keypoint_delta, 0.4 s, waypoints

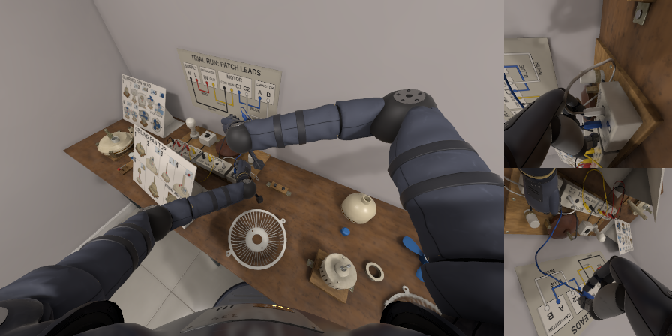R -22 354 516, 40 10 91, -78 57 27, 0, tips 15 36 124, 16 58 126, 7 45 63, -10 43 56, -22 42 51. L -80 643 521, -63 61 48, -51 14 -85, 13, tips 15 -27 124, 15 -68 125, 7 -43 68, -10 -41 61, -22 -40 55. Base. Head 0 50. Camera 712, 0 77 64, 100 0 0

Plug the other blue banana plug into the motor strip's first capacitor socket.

R500500500496503501503498499t503517494i503484493m500499500r500499500l500500500 L517485486494498495499498503t500500500i500501500m500501505r500501505l500501504 B500500500 E500500
